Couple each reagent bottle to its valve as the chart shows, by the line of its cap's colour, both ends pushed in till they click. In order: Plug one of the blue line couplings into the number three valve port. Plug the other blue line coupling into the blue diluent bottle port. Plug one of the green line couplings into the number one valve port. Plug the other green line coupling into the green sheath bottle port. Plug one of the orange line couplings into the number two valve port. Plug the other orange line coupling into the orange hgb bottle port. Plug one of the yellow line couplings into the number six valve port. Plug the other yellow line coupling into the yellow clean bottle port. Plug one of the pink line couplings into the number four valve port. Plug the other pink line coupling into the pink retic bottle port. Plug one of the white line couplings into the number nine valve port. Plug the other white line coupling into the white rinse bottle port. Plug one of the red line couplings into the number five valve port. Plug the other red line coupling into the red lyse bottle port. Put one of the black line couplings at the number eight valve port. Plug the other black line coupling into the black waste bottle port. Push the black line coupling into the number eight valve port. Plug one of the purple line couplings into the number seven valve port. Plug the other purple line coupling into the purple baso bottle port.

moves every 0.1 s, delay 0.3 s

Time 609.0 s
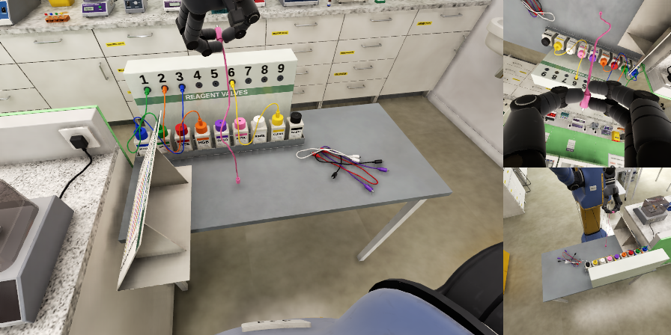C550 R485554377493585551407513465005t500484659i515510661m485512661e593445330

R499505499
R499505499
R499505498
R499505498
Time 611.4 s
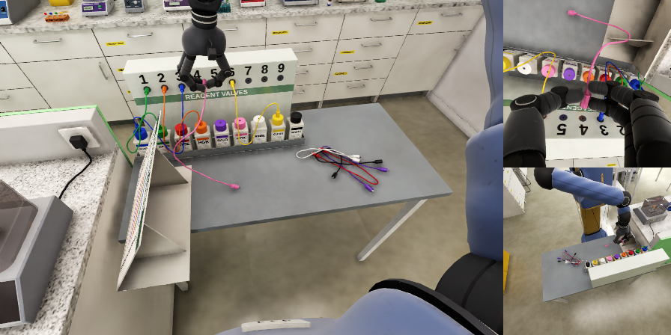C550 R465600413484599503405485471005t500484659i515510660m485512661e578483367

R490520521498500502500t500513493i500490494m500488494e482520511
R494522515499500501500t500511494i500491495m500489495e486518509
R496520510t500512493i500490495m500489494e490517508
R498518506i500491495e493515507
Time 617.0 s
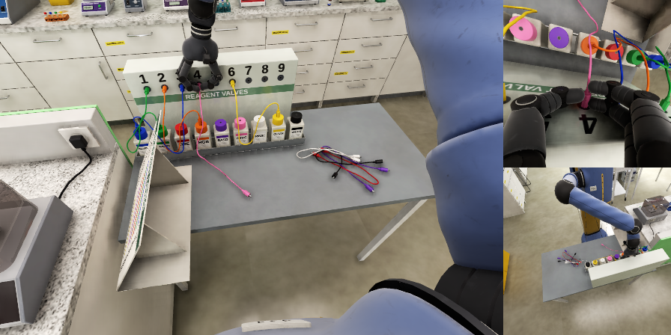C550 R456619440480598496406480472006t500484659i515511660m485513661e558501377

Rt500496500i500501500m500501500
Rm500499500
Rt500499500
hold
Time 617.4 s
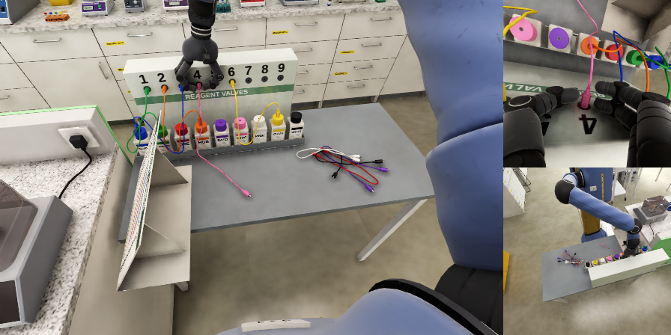C550 R456619440480598496406480472022t500477659i515521660m485522660e558501378

R500499497t500501500
R500499494
R501497490t500502500
R501495486
R501489484
R501483483t500501500
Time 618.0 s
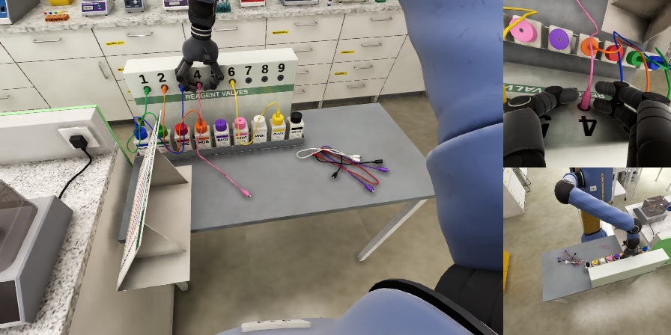C550 R456619439480598496406480472022t500476659i515521660m485521660e558500378

R502476484500499500500e507486494
R503474486500496500500e504484493
R504479485500490499500e501485493
R505489484501484498500
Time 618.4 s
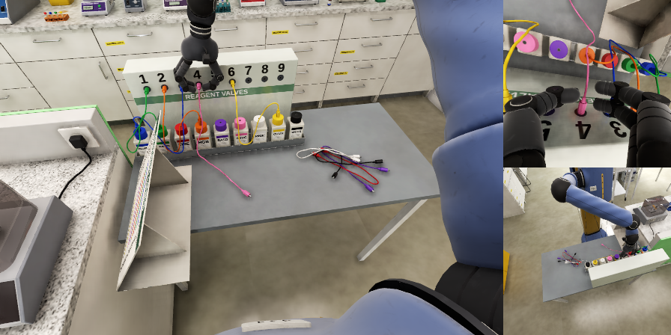C550 R457615433480598496406480472021t500478659i515521660m485521660e563497376

R506500483502477498500
R508509482503472499500
R510512482503470499500
R511513482503470499500e500502501
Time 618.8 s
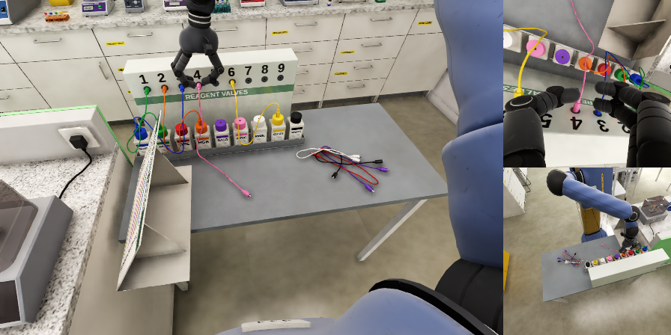C550 R459607426482598495411481458021t500478659i515521660m485521660e565490373

R510513481503469499500e500503502
R509513481503469499500e502506503
R509512481503469499500e502509504
R510513481503469499500e501506503
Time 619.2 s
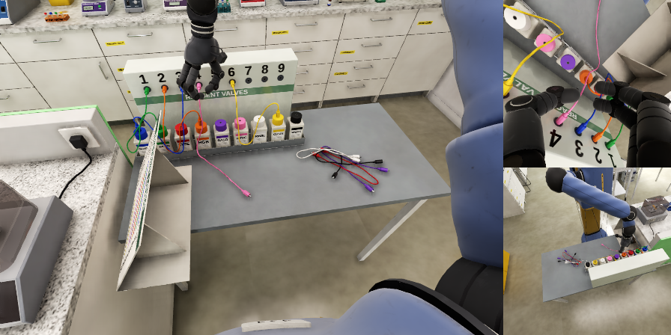C550 R463612419486599492439486422021t500478659i515521660m485521660e565487371

R509513481503469499500e503509505
R509513481503469499500e503508504
R510513481502470499500e500501500
R510512482502470500500e503504501
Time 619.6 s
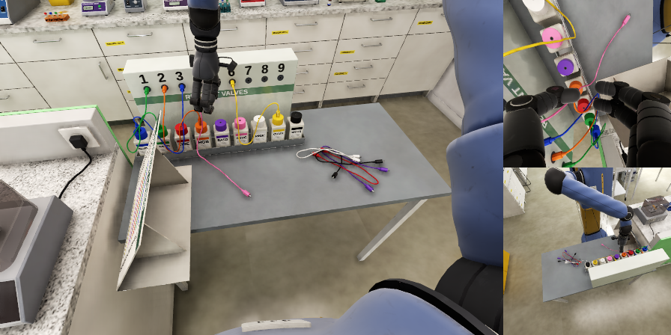C550 R468619410492599492488491401020t500478659i515521660m485521660e567490372

R510512481502469500500e506510504
R510513481502469500500e503506503
R509513482502469500500e504509504
R509513481502469500500e508515506
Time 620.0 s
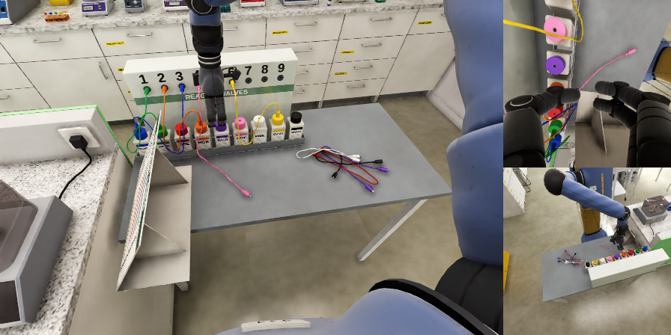C550 R472625403496600493529495404020t500478659i515521660m485521660e569490372

R510513481502469500500
R511513481501469500500
R509512481501469500500e505508503
R509513481501469500500e510516506
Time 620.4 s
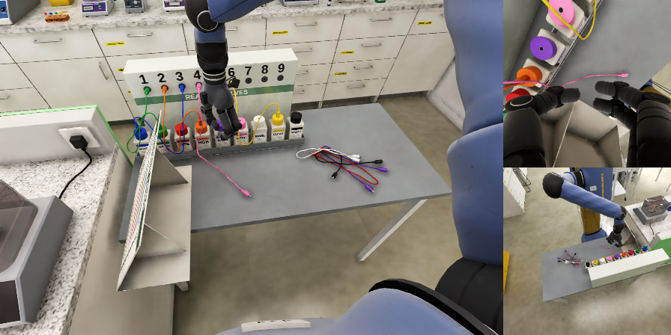C550 R477631395498600495570498429020t500478659i515521660m485521660e572494374

R510513482501469500500
R510513482501469500500
R510513481501469501500e509511503
R509512481501469501500e515521506
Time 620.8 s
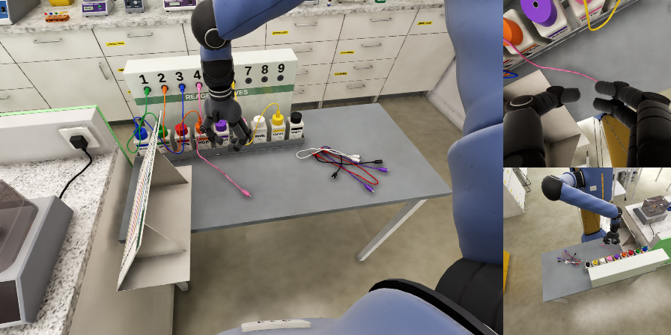C550 R482639386500600497597499476020t500478659i515521660m485521660e575497375

R510513482500469500500e511516505
R511513483500469500500e505506501
R510512482500469501500e504501499
R509513481500470501500e510513503
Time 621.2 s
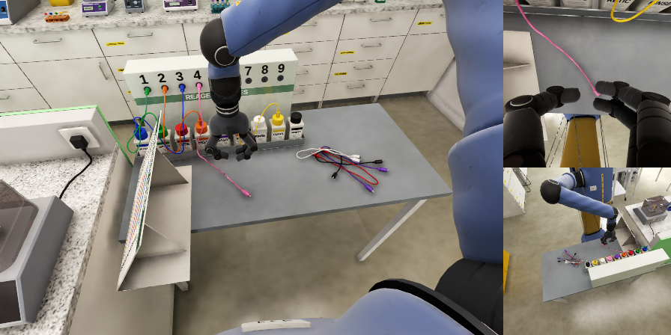C550 R486644379500600499598500519020t500478659i515521660m485521660e578501376

R508514483500473500500e513525507
R508518486500476500500e510525507
R505522490500483501500e503520506
R503526493500490500500e504529508
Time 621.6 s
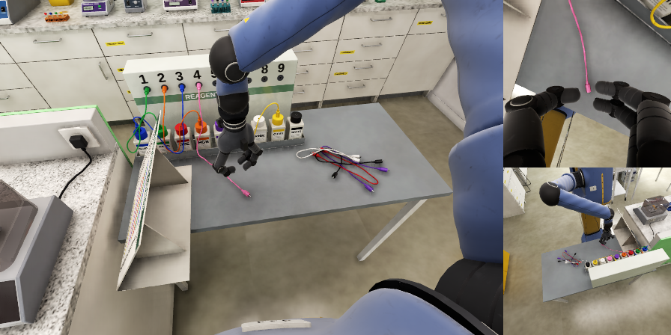C550 R491651371500600499575501566020t500478659i515521660m485521660e582507378

R500526495500495500500e507539509
R500523498e506533507
R500516499
R499509498
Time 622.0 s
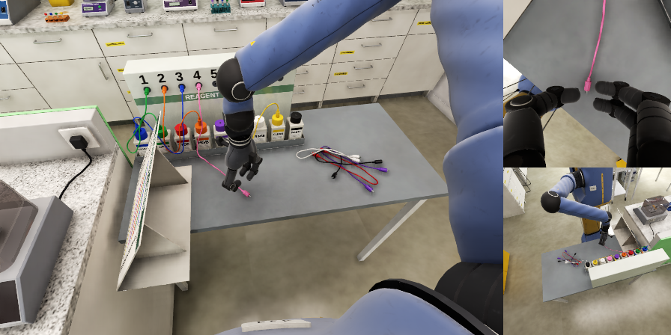C550 R493661368500600499559501581020t500478659i515521660m485521660e582514380

R499503498501500500500
R499500499
hold
hold
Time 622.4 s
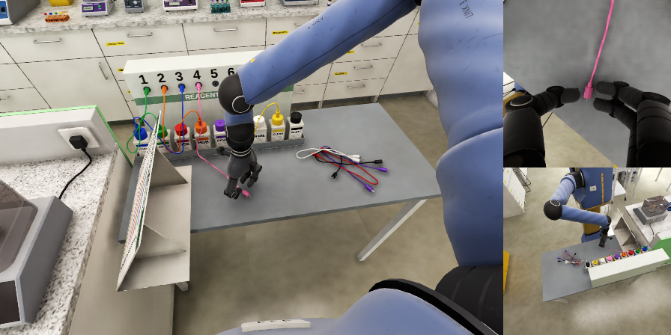C550 R493669367500600499558501582020t500478659i515521660m485521660e583524382

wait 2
R498501499t500495500i500505500m500505500
R497504499500501500500
R497508499i500504500
R497511499
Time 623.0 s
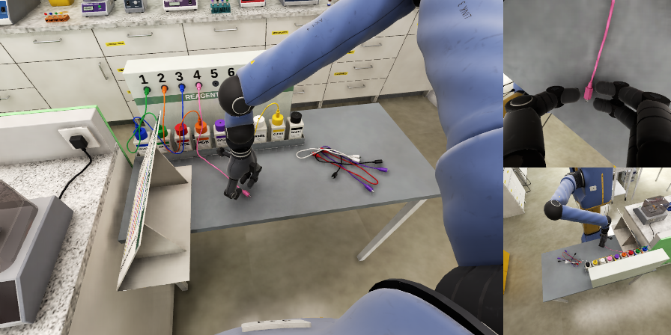C550 R493669367500600499558501582020t500478659i515521660m485521660e582524382

R497510498
R497507497501501500500
R496504495
R495501494
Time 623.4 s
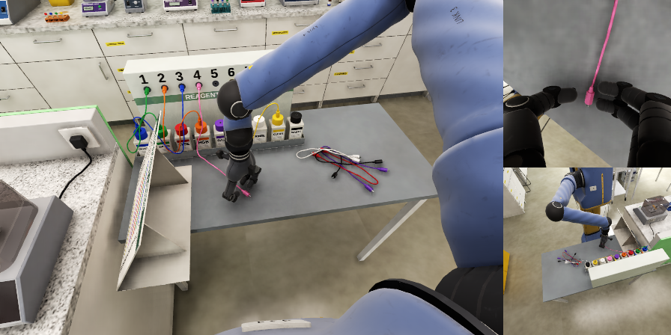C550 R492673367500600499558501581030t500473659i515525660m485525660e581527383

R495500493
R495501494
R496502495
R497502497
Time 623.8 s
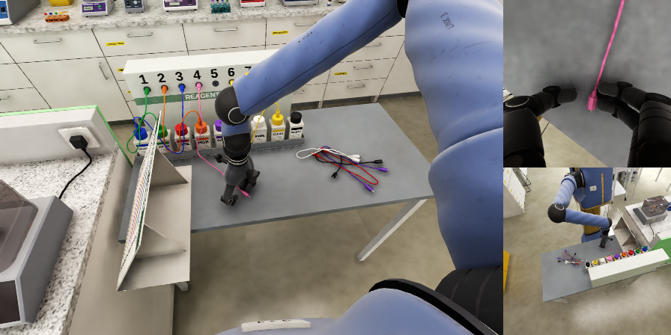C550 R491676366500600500559500581030t500473659i515525660m485526660e578529384

R499502498
R500501499
R500501499
hold
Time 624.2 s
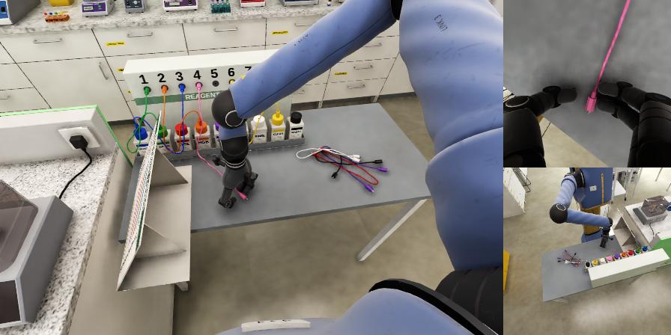C550 R489677364500600500559500581030t500473659i515525660m485526660e576531384

hold
R501500500m500500501
R503500501i500501501
R506500502
R507499503
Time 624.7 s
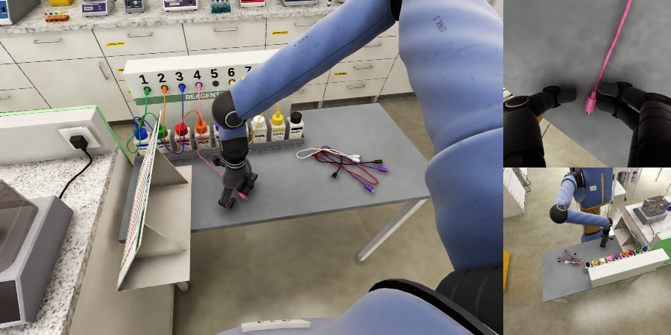C550 R489677364500600500559500581030t500473658i515525660m485525660e576531384

R506499502
R504499501m500501501
R502499500m500502501
hold
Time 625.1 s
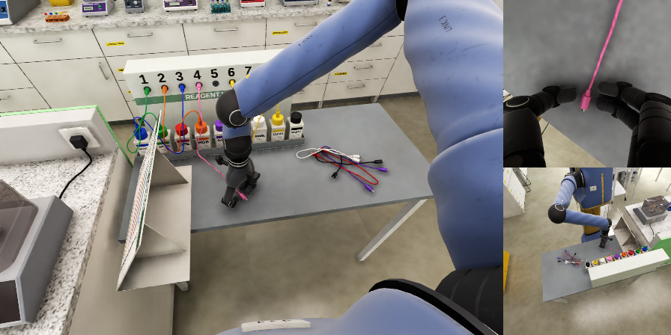C550 R492677365500600500559500581030t500473659i515525660m485525660e579531384

hold
Rt500505500i500495500m500495500
hold
R500499499t500505500i500495500
Rt500503500i500495500m500495500
Rt500503500i500495500m500495500
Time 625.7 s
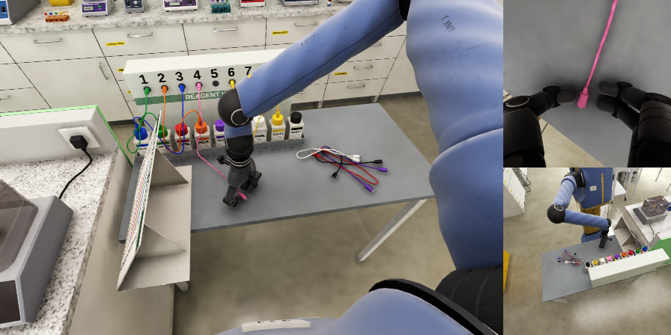C550 R493677366500600500559500581029t500474659i515525660m485525660e580531384

Ri500495500m500495500
Rt500503500i500495500m500495500
Rt500504500i500495500m500495500
Rt500504500i500495500m500495500
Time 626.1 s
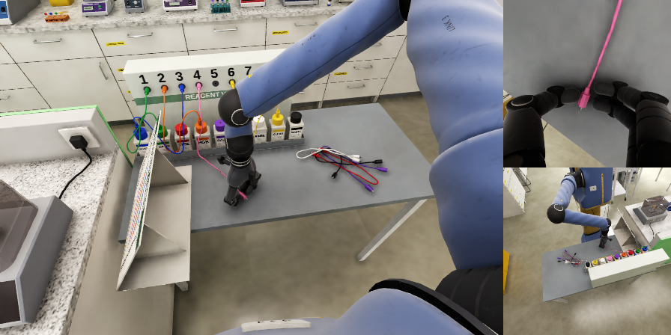C550 R493677366500600500559500581017t500479659i515518660m485518660e580531384

Rt500499500i500495500m500495500
Ri500494500m500500499
Rt500503498i500498498m500498498
Rt500509496i500495497m500495497
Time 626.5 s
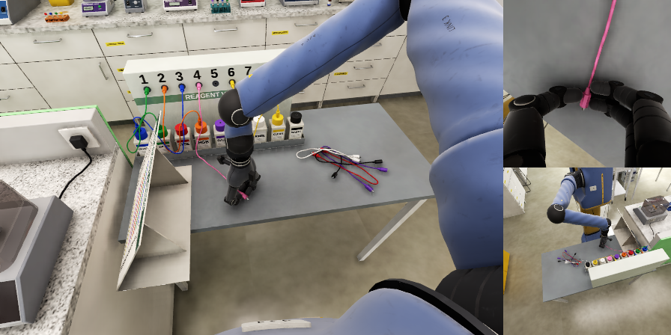C550 R493677366500600500559500581009t500482659i515514660m485514660e580531384

Rt500513494i500493495m500491496
Rt500513493i500491495m500490495
Rm500490495
Rm500489495
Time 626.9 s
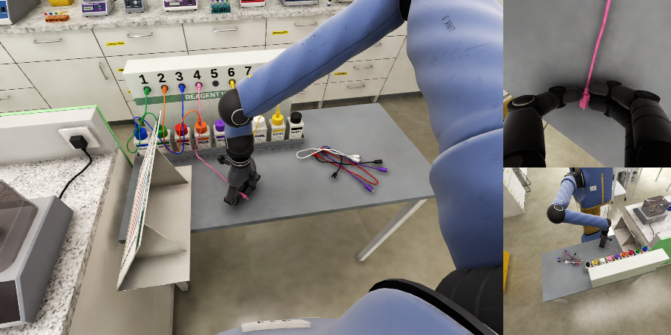C550 R493677366500600500559500581008t500482659i515511660m485513660e580531384

Rt500510495m500490496
Rt500508496i500493496m500492496
hold
Rm500492496
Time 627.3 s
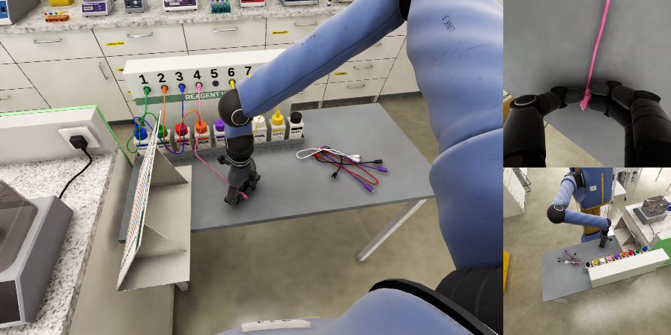C550 R493677366500600500559500581005t500484658i515511660m485512660e580531384

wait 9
R499498499
R499497499
R499494499
R500491499e500493498
R500489499
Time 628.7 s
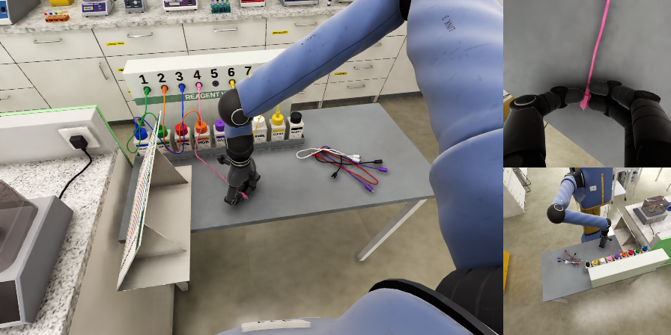C550 R493677366500600500559500581006t500484658i515511660m485512660e580530384

R499488498
R499489499
R499493499
R499496499
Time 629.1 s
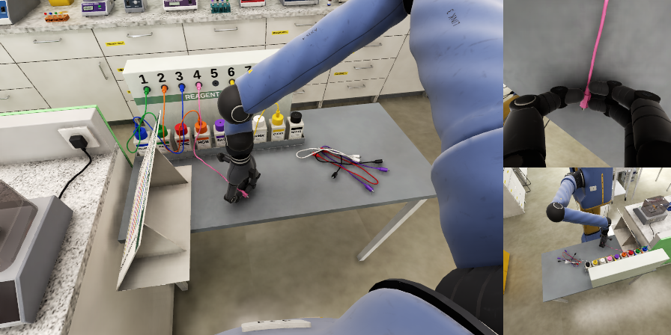C550 R493674366500600500559500581006t500484658i515511660m485512660e581527383

hold
hold
hold
R500496499
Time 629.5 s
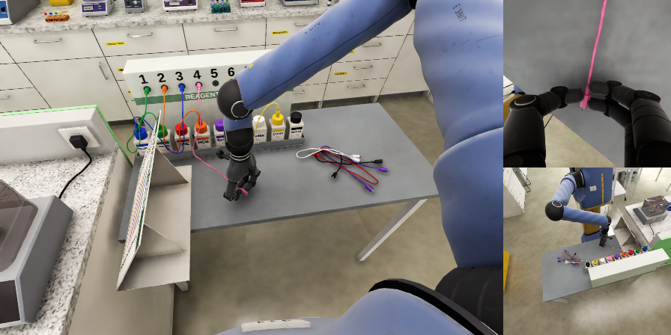C550 R493671366500600500559500581006t500484658i515511660m485512660e581525382

R500492499
R499485499
R499477501501501500500
R500468504503502500500
R500460506504502499500e507472492
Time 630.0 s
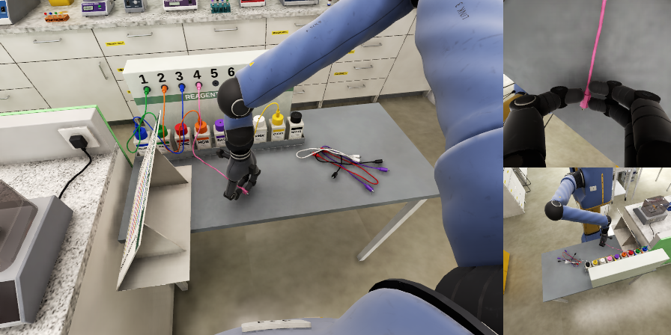C550 R493669366500600500559500581006t500484658i515511660m485512660e582523382

R500453509506502500500e505465488
R500450511508503500500t500510495i500492496m500491496
R501450512508504500500m500490495
R501451513508504500500t500512494i500490495
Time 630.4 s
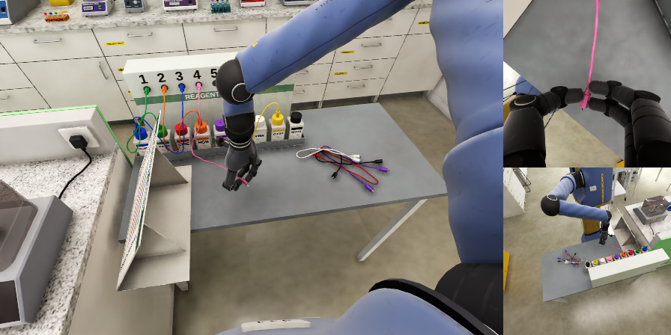C550 R493656368500600504561497579006t500484658i515511660m485512660e584515379

R501458516511505501500t500512493m500489494e508471486
R502466521514506503500e508477488
R502479526518507506500e509490493
R503490530522508508500e508501499
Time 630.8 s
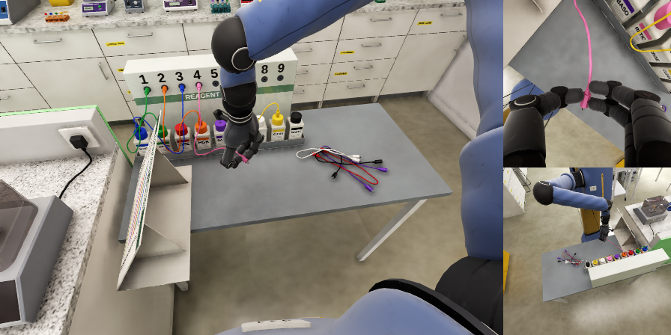C550 R494634374499599516565488575005t500484658i515511660m485512660e588499373

R504499532524508510500e505512504
R503503533525507511500e502517508
R502505532525505512500e499522510
R500504531526505513500
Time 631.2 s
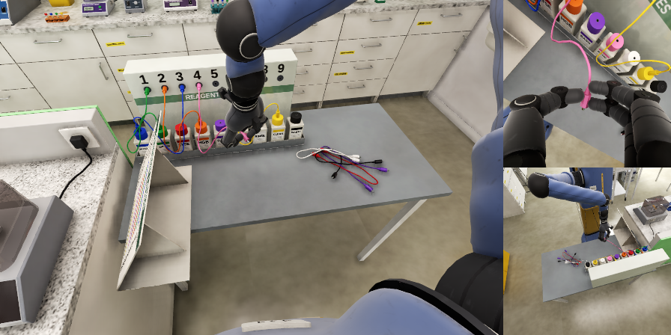C550 R495624387494591541574476563005t500484658i515511660m485512660e591493369

R499504530526504515500
R497503528524503515500
R497501519519503511500
R496500510513502507500
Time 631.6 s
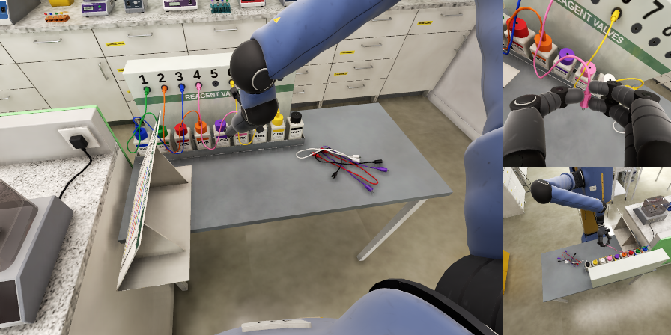C550 R496626403486568572584470545005t500484658i515511660m485512660e589501373

R495499506510501506500
R496498506508501505500e502527507
R495498506508501505500e510542508
R495499505508501506500e522558507
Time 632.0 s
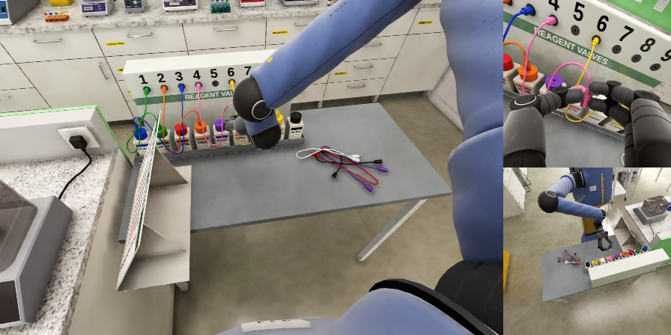C550 R495626413480543588591474534005t500484658i515511660m485512660e585512378

R495500509511501507500e521558505
R493502515516501509500e498535506
R491506515518501510500e475511508
R491509512516500507500
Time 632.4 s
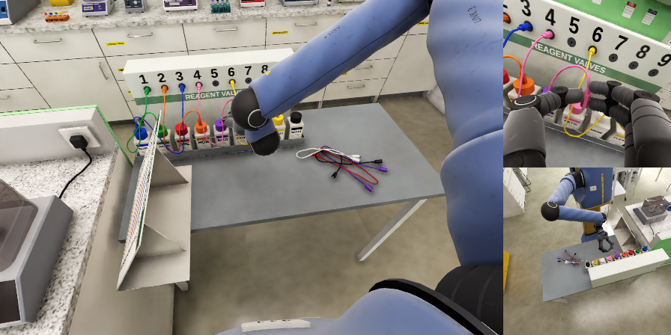C550 R494625418478530593593479529005t500484658i515511660m485512660e594537381

R494510507511499504500
R497508504507498502500
Rt500511494i500491495m500490495
R499500499t500508496i500493496m500491496
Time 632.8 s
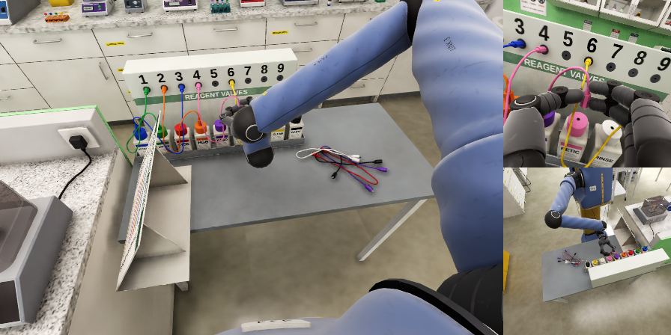C550 R491627425477507597596483523005t500484658i515511660m485512660e587542383

hold
hold
hold
R499501498501500500500t500512493i500490494m500489494
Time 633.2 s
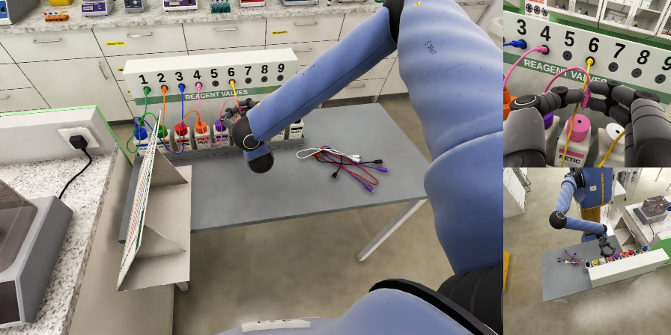C550 R491629427476501597596484524005t500484658i515511660m485512661e582543385

R499504497t500513493i500489494m500488494
R500507495502500501500
R500508494
R500508495502500501500
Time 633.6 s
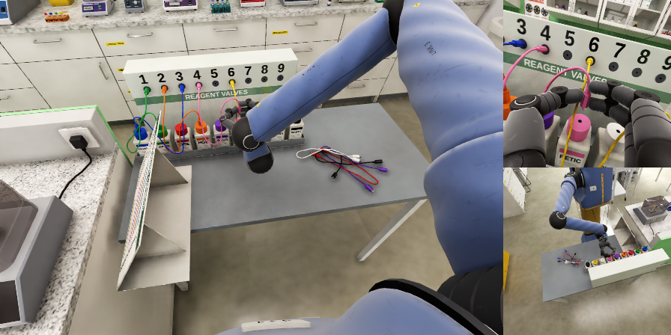C550 R491630427476501597596483524005t500484658i515511660m485512661e582544385

R499505496
R499504498
R499502500
R499501500
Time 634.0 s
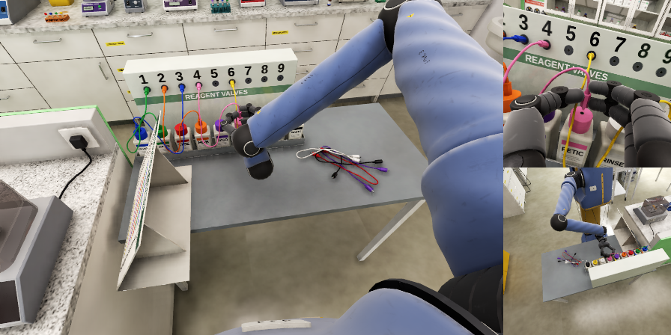C550 R491633425476498597596484524005t500484658i515511660m485512661e582549385

R498501500
R498501500
R499500500
R499500501
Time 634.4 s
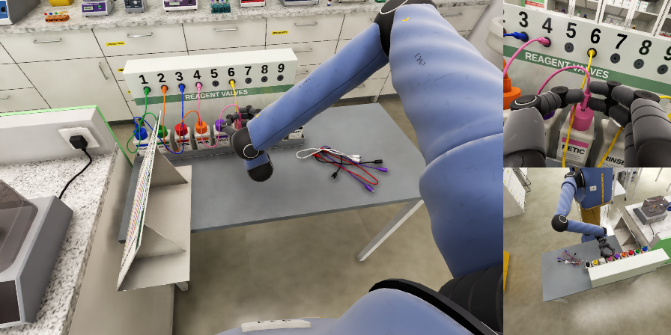C550 R491635425476497597596484524005t500484658i515511660m485512661e581550385

hold
R499500500t500514491i500488493m500486492
R499501499t500516490i500487492m500485491
R499501498t500517489i500485491m500483491
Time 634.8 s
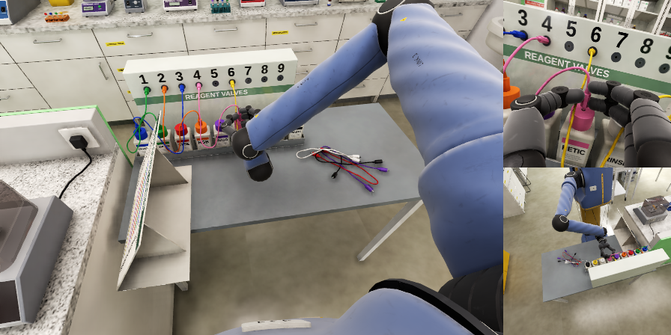C550 R491636426476497597596484524004t500485658i515510660m485512661e579550386

R500502497
R500503497
R500503497t500518489
R500504498
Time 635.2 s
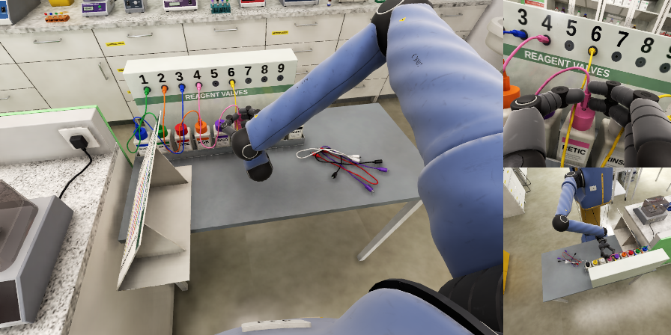C550 R491636426476497597596484524004t500485658i515510660m485512661e579550386

R499504498
R499505498
R500506499
R500507499
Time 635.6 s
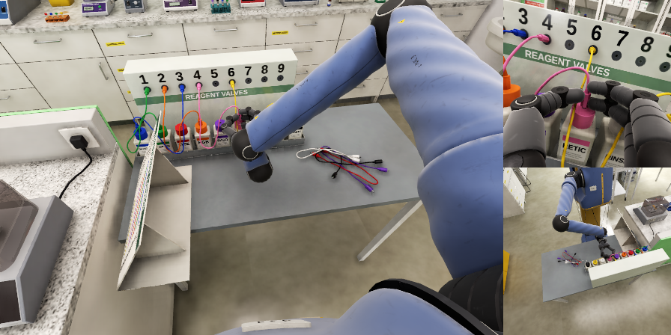C550 R491637426476497597596485524003t500485659i515509660m485512661e579551386

R500508499
R499506499501501497500
R499507499502501495500
R499507499501500496500
